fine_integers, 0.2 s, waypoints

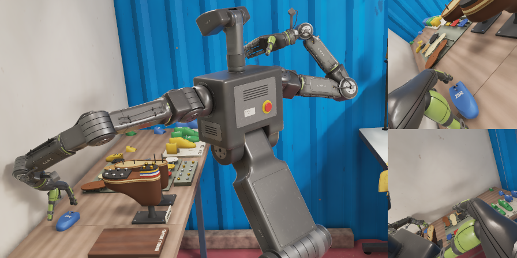R 129 -205 486, -11 91 -40, 98 16 8, 96, tips 15 -12 123, 21 106 124, 4 106 125, -13 107 122, -28 104 102. L 283 614 54, 0 0 -100, -47 88 0, 96, tips 15 12 123, 24 -106 124, 6 -107 125, -10 -40 66, -21 -39 59. Base. Camera -1081 1007 694, 78 -56 -29, -61 -79 -9
12855,-20518,48583,-13369,-16547,-9681,9600,1496,-1206,12306,2111,10567,12423,396,10634,12532,-1254,10670,12162,-2815,10437,10222,28300,61449,5375,-7624,30433,46,9600,1491,1233,12296,2375,-10593,12423,644,-10664,12515,-957,-4021,6556,-2107,-3860,5916,0,0,0

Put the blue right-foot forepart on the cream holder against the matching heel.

12849,-20552,48579,-13396,-16557,-9674,9600,1492,-1200,12307,2112,10562,12425,393,10631,12533,-1256,10666,12164,-2815,10434,10224,28393,60748,2875,-7623,30432,40,9573,1498,1265,12255,2319,-10606,12383,671,-10638,12457,-962,-4011,6556,-2067,-3877,5837,42,-45,7
